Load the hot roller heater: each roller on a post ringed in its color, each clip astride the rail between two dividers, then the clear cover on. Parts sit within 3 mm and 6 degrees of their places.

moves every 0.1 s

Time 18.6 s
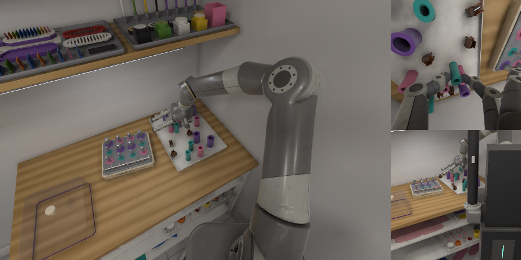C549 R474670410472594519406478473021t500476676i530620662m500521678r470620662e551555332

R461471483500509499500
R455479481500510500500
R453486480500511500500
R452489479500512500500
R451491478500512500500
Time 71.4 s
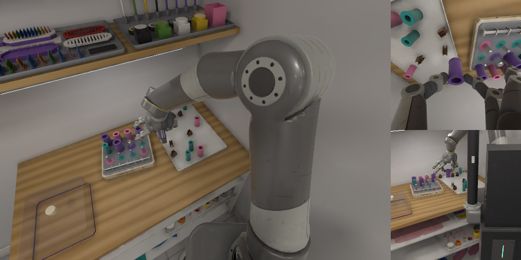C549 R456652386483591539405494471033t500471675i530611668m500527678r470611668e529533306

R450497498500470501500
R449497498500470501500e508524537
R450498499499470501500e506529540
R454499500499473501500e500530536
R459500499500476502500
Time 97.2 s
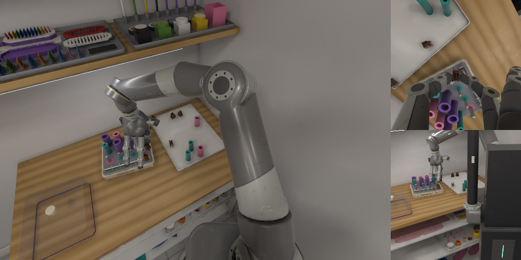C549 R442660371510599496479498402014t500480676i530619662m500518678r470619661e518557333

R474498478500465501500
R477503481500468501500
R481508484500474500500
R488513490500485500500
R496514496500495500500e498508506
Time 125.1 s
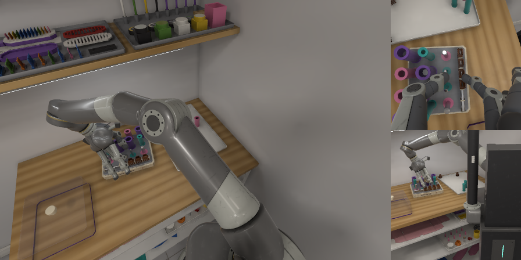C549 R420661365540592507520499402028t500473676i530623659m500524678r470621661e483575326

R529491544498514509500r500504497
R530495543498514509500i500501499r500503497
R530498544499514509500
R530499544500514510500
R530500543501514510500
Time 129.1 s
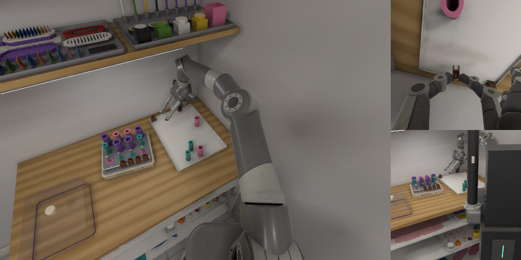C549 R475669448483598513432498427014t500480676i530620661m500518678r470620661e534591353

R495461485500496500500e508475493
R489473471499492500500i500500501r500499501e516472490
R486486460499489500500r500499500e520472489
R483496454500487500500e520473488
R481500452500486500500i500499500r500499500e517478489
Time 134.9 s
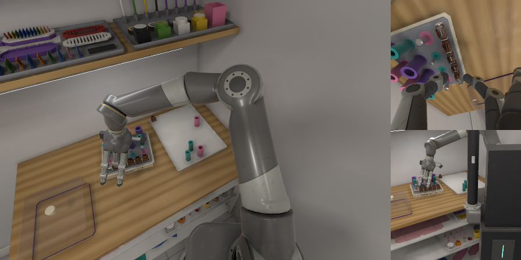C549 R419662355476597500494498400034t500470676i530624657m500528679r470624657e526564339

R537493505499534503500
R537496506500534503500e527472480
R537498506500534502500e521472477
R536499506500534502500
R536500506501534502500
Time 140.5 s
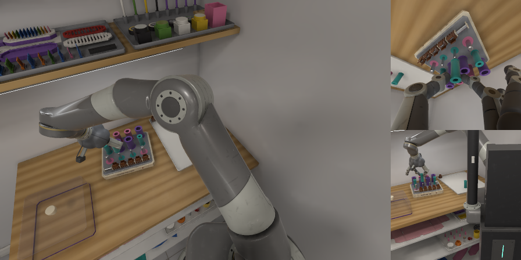C549 R409652366509590542406494533021t500476676i530611667m500520678r470611668e493555317

hold
R500504500
R500509501
R500510501
R500509500
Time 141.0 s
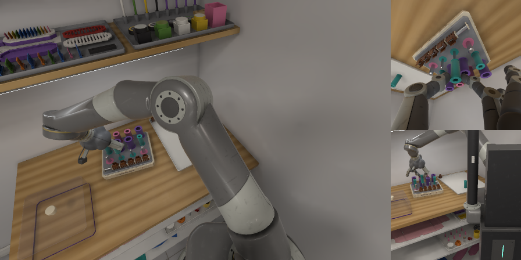C549 R408656366508591542406494533021t500476676i530611667m500520678r470611668e492556318

R501510500
R501513500
R500518500e497509507
R500521500
R500519500
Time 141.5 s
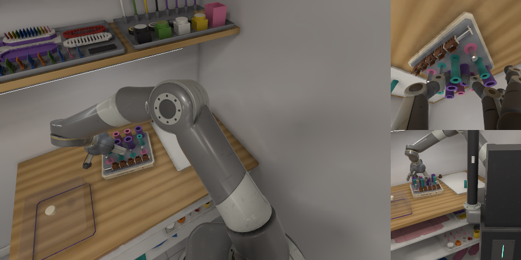C549 R409665366509591542406494533021t500476676i530611667m500520678r470611668e491559320

R500514500
R500507500
hold
hold
Rt500503499m500496499
R501500500t500501500m500498500
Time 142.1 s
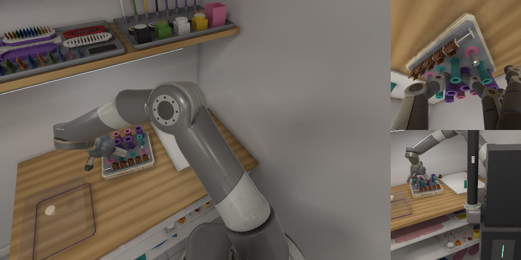C549 R408668366508590542406494533021t500476676i530611667m500520678r470611668e490561321

Rt500499500m500501500
R500500500t500498500m500502500
Rt500496500m500503500
Rt500495500m500504500
Rt500497500i500503498m500505500r500503498
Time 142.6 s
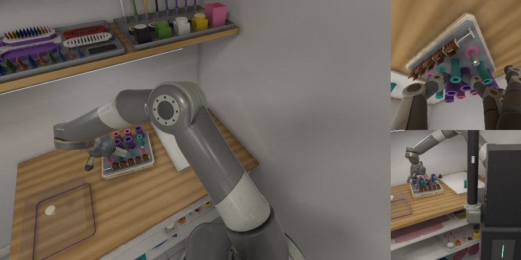C549 R408668366508591542406494533029t500472676i530611667m500524679r470611668e490561321

Ri500508494r500508494
Ri500510493m500502500r500510492
Ri500509493m500500499r500509492
Ri500505495r500507495
Ri500502498
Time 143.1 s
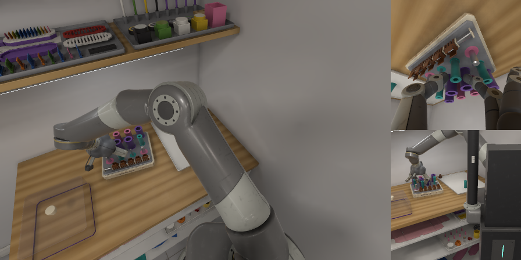C549 R408668366508591542406494533032t500471676i530621660m500526678r470622659e490561321

R501499500i500505496r500502498
R501490500i500505496
R505481501500502500500t500499500m500502500r500501499
R520480504499507501500
R537486508499511502500i500501499
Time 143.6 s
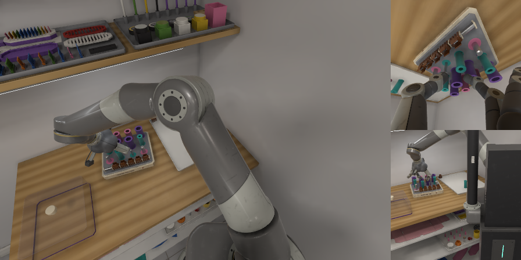C549 R415661367510591540408493539034t500471676i530623658m500528678r470625656e493557320

R547493511499514503500e532482503
R549497511498515504500
R549500511498515504500
R549500511499515503500
R549499510499516503500
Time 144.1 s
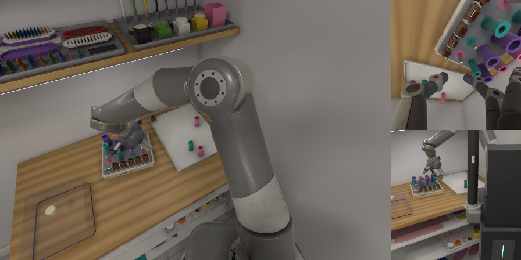C549 R442660373514592535424487564034t500470676i530623658m500528678r470625657e511547320

R549499510499516504500e530488497
R550500511500516503500
R550500511500515503500
R549500511500515504500
R550499511500516504500
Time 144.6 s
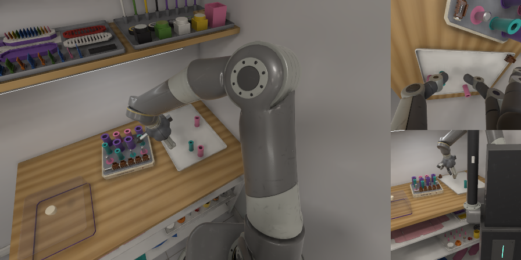C549 R467660379517593531445482581034t500470676i530623658m500528678r470625657e526540316

R551500511500516503500
R548501510501515503500e522493492
R542505509501513503500
R534510507501510502500
R519514504501506501500
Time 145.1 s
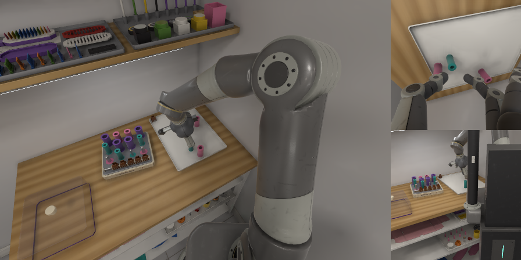C549 R492663384519594528470478593034t500470676i530623658m500528678r470625657e537537312

R506515501
R500509500
hold
hold
hold
hold
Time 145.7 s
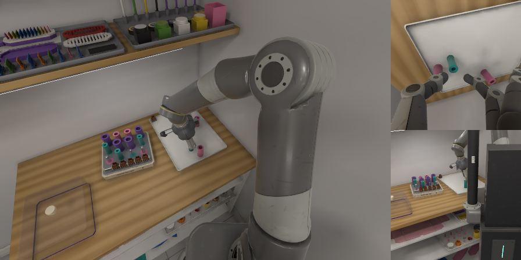C549 R493666384519594528471478593034t500470676i530623658m500528678r470625657e536538314

R500508500
R501516500
R501520500
R500518500t500505500m500496500
R500514499500500500500t500506500m500495500
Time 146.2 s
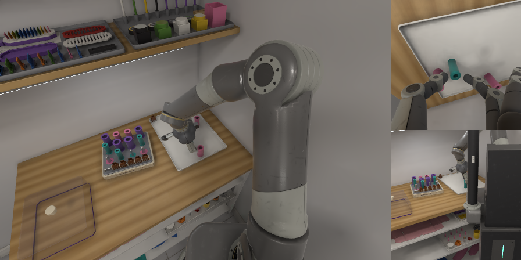C549 R493674384519594528471478593033t500471676i530623658m500528678r470625657e535541319

R500509500t500506500
R500505500t500506500m500495500
Rt500506500m500495500
Rt500501500m500499500
R500499500t500503498i500500499m500496498r500498502
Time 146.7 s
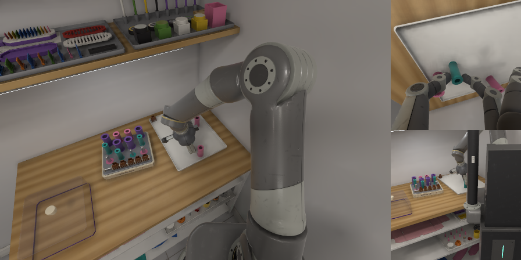C549 R493677384519594528471478593022t500478677i530623658m500523679r470625657e534542320

R498490499500499500500i500497502m500495498r500494505
R494479498500498500500t500504498i500496503m500494498r500493506
R483472496500493500500t500504499i500498501r500492506e503490488
R471470495500488500500i500501499r500492506
R465475494500485500500i500503498r500493505
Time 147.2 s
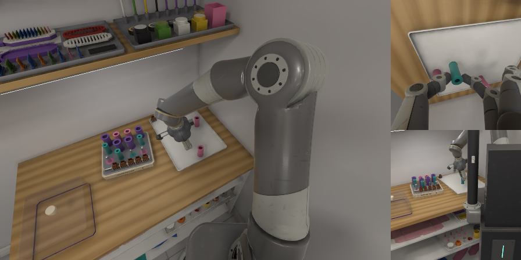C549 R485666382516594530461478589021t500478676i530613667m500522678r470615664e535538315

R461481492500483500500
R461487492499483500500
R462491493499484500500
R461492493500484500500
R461493492500483500500e493505506
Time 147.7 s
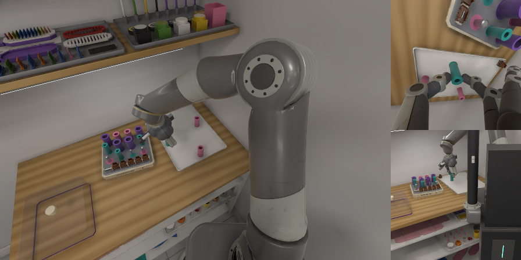C549 R463658378506594533434479573021t500478676i530616664m500522678r470611667e530538314

R461493492500483501500e494506507
R462493493500483501500e492506507
R461493493500483501500e491507507
R461493493500484500500e490508508
R461494492500484500500
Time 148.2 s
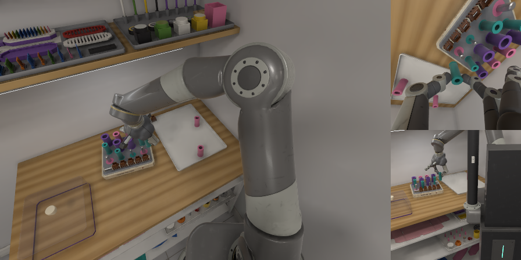C549 R444655375496594533416479550021t500478676i530616664m500522678r470611667e525542318

R462494493501484501500
R466495494500485501500
R470497495500487501500
R479500496500490501500
R486501497500494501500
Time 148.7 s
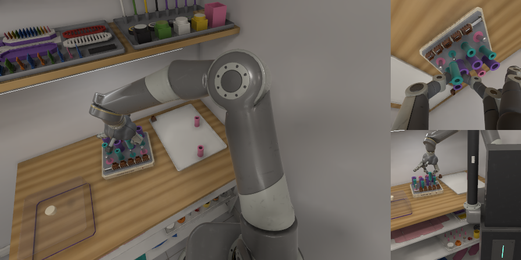C549 R424652371487594531406479525021t500478676i530617664m500522678r470611667e519546322

R494501499500497500500
hold
hold
hold
hold
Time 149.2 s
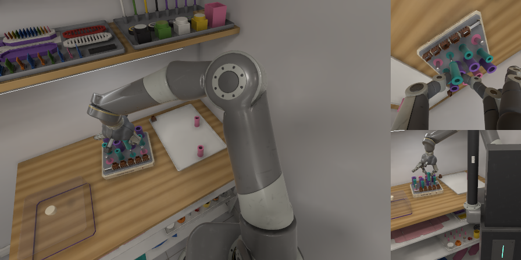C549 R422653371486594530405479521021t500478676i530617664m500522678r470611667e518547323

R501505500
R502509501
R501510501
R500509500
R500511499
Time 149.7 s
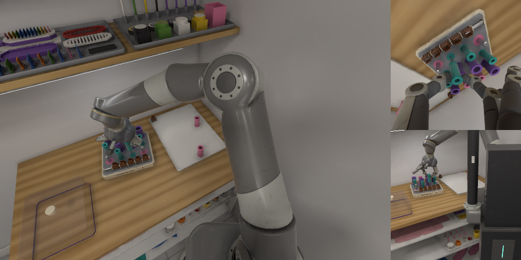C549 R422657371486594530405479521021t500478676i530617664m500522678r470611667e517549324

R500513500e498507506
R500517500e497509508
R500521500
R500520500
R500514500
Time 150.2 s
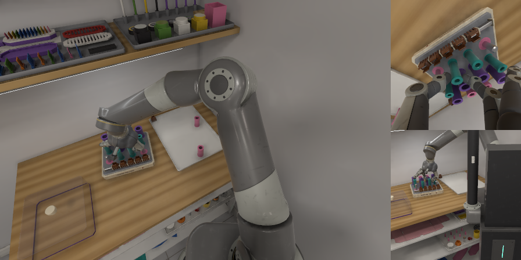C549 R422667371486594530405479521021t500478676i530617664m500522678r470611667e515553327

R500507499
hold
hold
hold
hold
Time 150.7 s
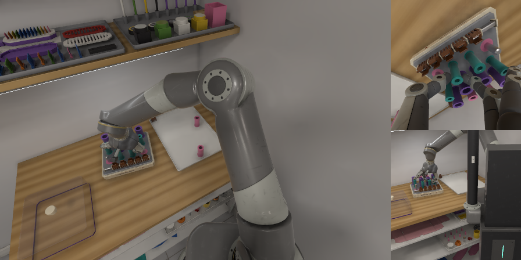C549 R422668371486594530405479521021t500478676i530617664m500522678r470611667e515553328

Rt500503499m500496499
Rt500501500m500499500
Rt500499500m500501500
Rt500498500m500502500
Rt500496500m500503500
Rt500496500m500503500
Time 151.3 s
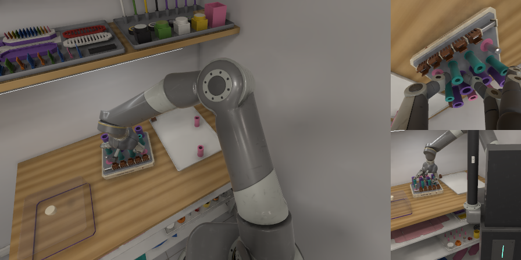C549 R422668371486594530405479521027t500475676i530617664m500525678r470611667e515553328

Rt500495500i500502498m500502500r500503498
Rt500497500i500505496r500508494
Rr500510492
R500501500i500508493r500509493
R500499500r500506495
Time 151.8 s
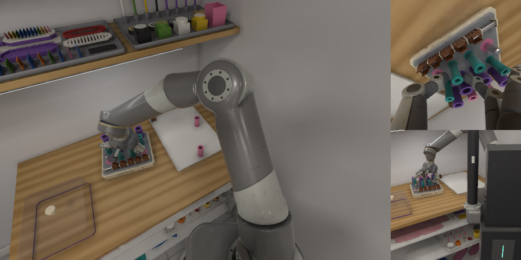C549 R422669371486594530405479521031t500472676i530621661m500527678r470621660e515553328

R501489500
R504480502500501500500t500496500i500504496m500504500r500502498
R516479511500504500500t500495500
R528484522499507500500
R538492528498510501500i500504496
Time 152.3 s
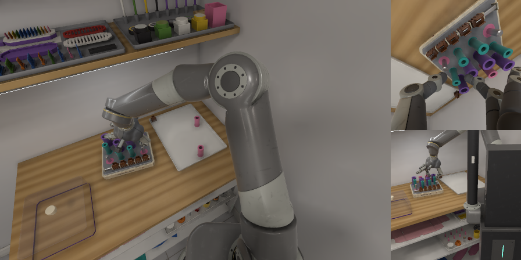C549 R431660377488594530407479529039t500467676i530622660m500530678r470624657e520549325

R541497529499511501500m500501500e524497503
R541500529499510500500i500503497
R541501530498510500500
R542500530499511500500
R542500530499511501500
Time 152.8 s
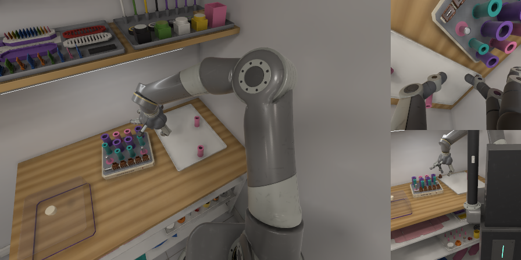C549 R452660392492595530414479546041t500467676i530621660m500531678r470624657e532548326

R541500530499510501500i500503497
R541500530499511500500
R541500529499511500500e518505504
R541500529499510501500i500503497
R542500530499510501500
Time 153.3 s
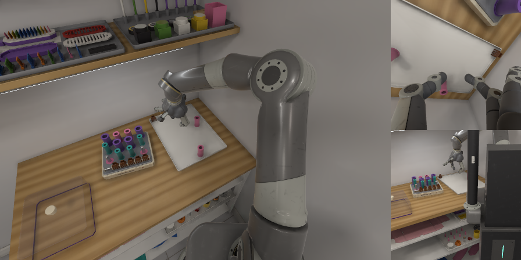C549 R477660410497596529427478564041t500467676i530619662m500531678r470624657e542550328

R541499530500511501500i500503497
R540500529500511501500i500503497
R540501529499510501500i500506494
R536506526499509500500
R529511520500507500500
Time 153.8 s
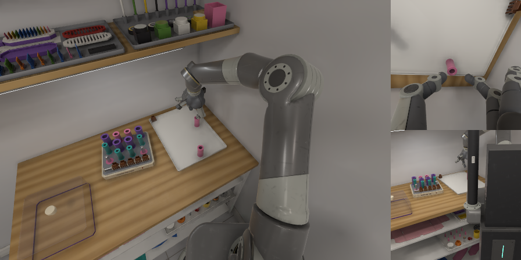C549 R498662425501596527440478577041t500467676i530618662m500531678r470624657e549554332

R515514511501504500500e507510508
R505514504e504508506
R500509500e500504503
R499503499500500500500e499500500
R500499500
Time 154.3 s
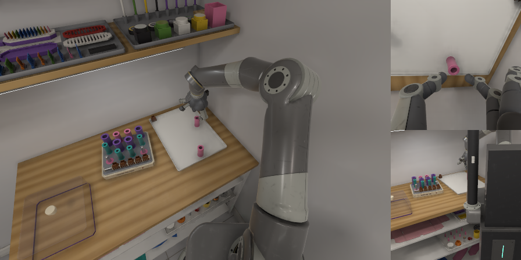C549 R501666427501596528442478579041t500467676i530619662m500531678r470624657e551558335

hold
hold
hold
R500508500
R500516501
R499520501
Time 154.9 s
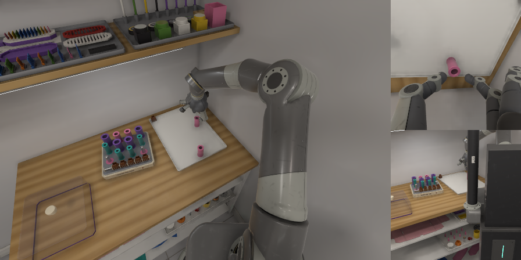C549 R501670428501596528442478579041t500467676i530619662m500531678r470624657e551559336

R500518500t500505500m500495500
R500514499t500506500
R500509499m500495500
R500504500t500506500m500495500
Rt500506500m500495500
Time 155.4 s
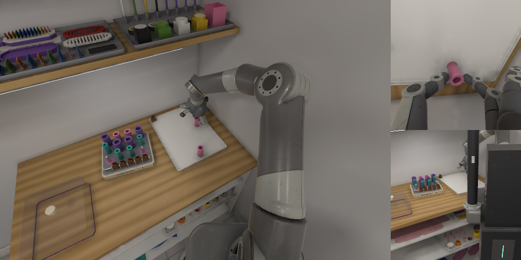C549 R501677428501596528442478579031t500472676i530619662m500526678r470624657e550562338

R500501500t500501500m500499500
R500499500t500503499i500504497m500495498r500497503
R499491499i500501499m500494498r500495504
R495481496500499500500t500504499i500499500m500493498r500494505
R486472488500497500500i500497502r500493506
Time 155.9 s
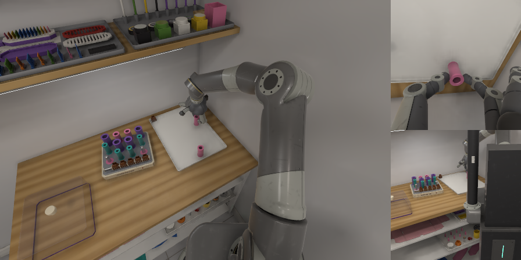C549 R500673427501596528442478578028t500474676i530619662m500525678r470620660e550560336

R477470481500495500500i500494504e497482486
R469475476500493500500i500493505r500493505e495484487
R465482472500492500500e491486488
R463486471500491500500e489487490
R463489470499491500500e488490492
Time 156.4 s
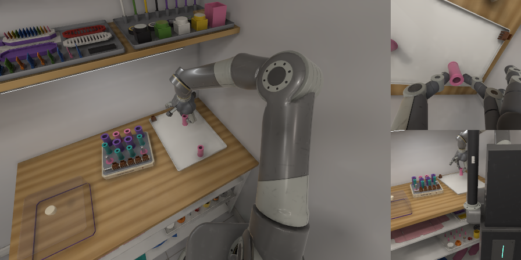C549 R483660414497596529432477569027t500474676i530612667m500524678r470612667e546551329

R462492470499492500500i500499501r500499501e487492493
R462493470499492500500e487493494
R461492469500491500500e487494494
R462493469500491500500e487495495
R462493470500491500500
